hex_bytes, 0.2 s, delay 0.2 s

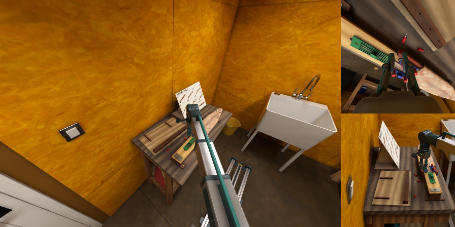R 144 673 611, 0 100 0, 2 0 100, 18. Base. Camera 788, 0 62 79, 100 0 0

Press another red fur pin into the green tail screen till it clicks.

8238079058057FE9A4CFB800800800
